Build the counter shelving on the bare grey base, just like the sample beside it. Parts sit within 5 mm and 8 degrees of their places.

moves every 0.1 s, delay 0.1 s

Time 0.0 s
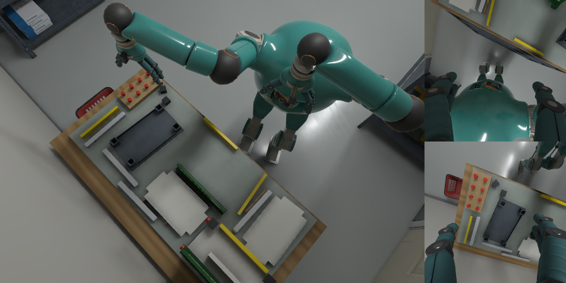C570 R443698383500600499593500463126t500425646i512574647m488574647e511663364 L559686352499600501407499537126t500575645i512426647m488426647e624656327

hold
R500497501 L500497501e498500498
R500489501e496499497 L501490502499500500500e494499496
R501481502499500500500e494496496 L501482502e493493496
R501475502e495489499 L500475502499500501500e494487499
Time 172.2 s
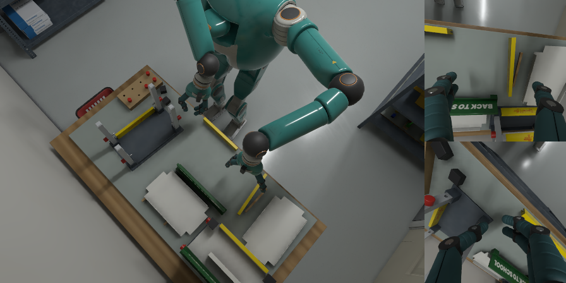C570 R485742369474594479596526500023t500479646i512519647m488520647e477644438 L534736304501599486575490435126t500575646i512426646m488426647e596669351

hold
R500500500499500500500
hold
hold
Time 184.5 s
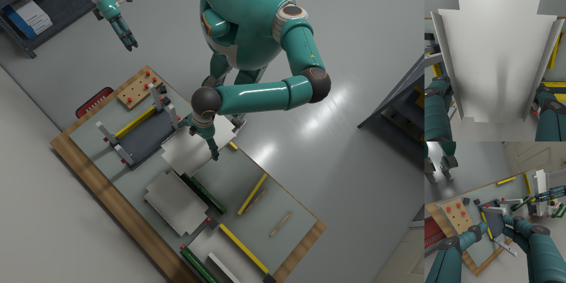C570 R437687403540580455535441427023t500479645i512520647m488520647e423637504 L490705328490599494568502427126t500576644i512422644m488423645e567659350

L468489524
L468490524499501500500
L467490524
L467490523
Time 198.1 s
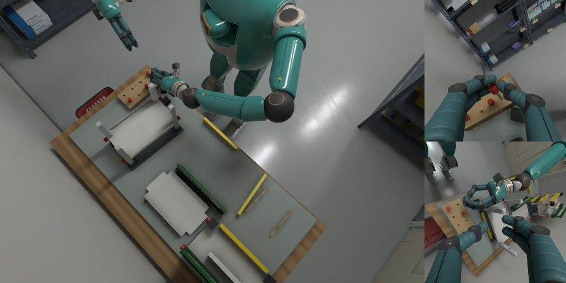C570 R437687403540580455535441427023t500479645i512520647m488520647e422637504 L452733403439544566574561528003t500510644i512494643m488486647e555676346

L531486476470517508500e525463506
L531487475470517508500t500496498i500498501m500509497e527468507
L531489475470517508500t500496499m500508497
L530491474470517508500t500496499i500498501
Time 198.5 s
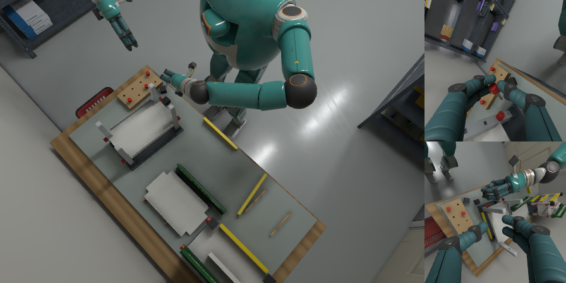C570 R437687403540580455535441427023t500479645i512520647m488520647e423637504 L466727392448565556567572479005t500511645i512493644m488486647e567662349

L529491472469517509500m500509497
L527492471470517508500
L525493471471516508500m500507497
L518495471473514507500t500497499i500499500m500507498
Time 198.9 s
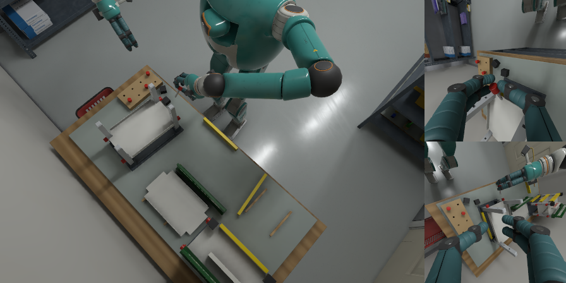C570 R437687403540580455535441427023t500479645i512520647m488520647e423637504 L478724379450579535547559434006t500512645i512491645m488486647e580655352

L510497474477512506500m500506498
L501498479484509504500
L495499485490506502500t500497499i500499501
L495500492
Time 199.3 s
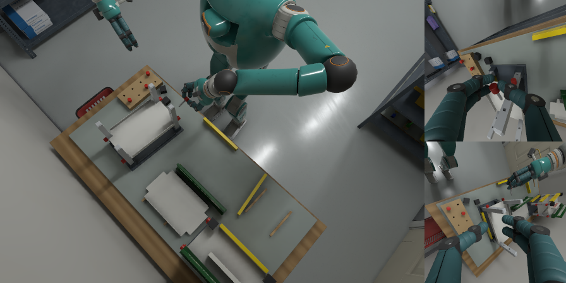C570 R437687403540580455535441427023t500479645i512520647m488520647e423637504 L482722368448583519530539413007t500512645i512491645m488486647e584654353

Lm500507498
L500499500t500498499m500506498
L500499500500500501500i500499500
Lm500505498
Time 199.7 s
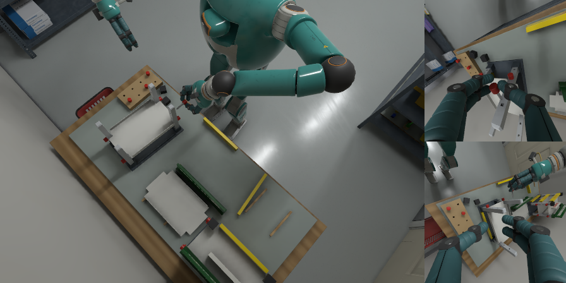C570 R437687403540580455535441427023t500479645i512520647m488520647e423637504 L481722367448584518529537412008t500513646i512490646m488486647e584654353

hold
Lm500506498
Lt500496499i500501500
Li500501499m500507497
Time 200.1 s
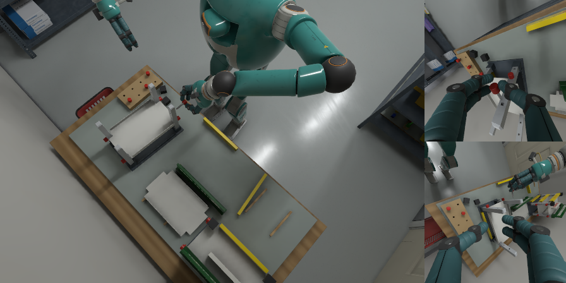C570 R437687403540580455535441427023t500479645i512520647m488520647e423637504 L481722367447583518528537411008t500513646i512489646m488487647e584654353

Lt500495498
Lm500506498
L499500499499500501500t500496498
L498499498498501502500t500495498i500501500m500507498
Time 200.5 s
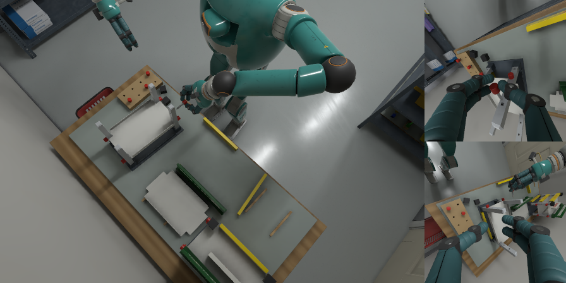C570 R437687403540580455535441427023t500479645i512520647m488520647e423637504 L481722367447583518528537411007t500513645i512490645m488487647e584654353

L498499498498501502500m500508497
L498499497498501502500t500494498i500502500m500509497
L497500497
L496500497m500508497
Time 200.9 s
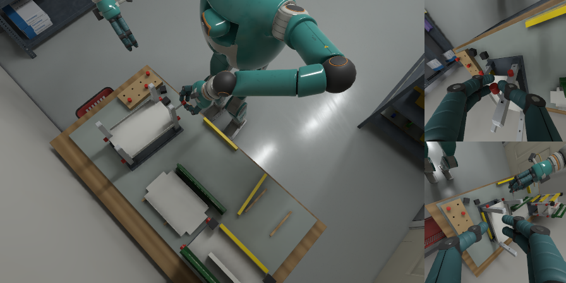C570 R437687403540580455535441427023t500479645i512520647m488520647e423637504 L480722366445582516526535410006t500512645i512491645m488487647e584654353

L496500497t500495498i500499500m500507497
L496500496t500496499m500507498
L496500496t500497499m500506498
L496500497i500499501
